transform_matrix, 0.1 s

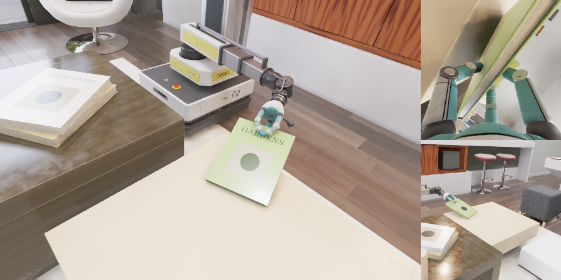R 320 739 95, 88 32 -35, 32 12 94, 7, tips 0 -23 145, 6 3 142, -4 3 141. Camera 1007 1145 712, -54 -53 -65, -74 67 6
matrix: -0.343 0.324 0.882 0.320 0.939 0.120 0.321 0.739 -0.002 0.938 -0.346 0.095; gripper: 0.007; thumb: 0.000 -0.023 0.145; index: 0.006 0.003 0.142; middle: -0.004 0.003 0.141

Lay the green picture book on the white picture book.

matrix: -0.343 0.274 0.899 0.320 0.939 0.103 0.327 0.739 -0.003 0.956 -0.293 0.107; gripper: 0.021; thumb: 0.000 0.004 0.129; index: -0.023 -0.013 0.115; middle: 0.023 -0.014 0.115
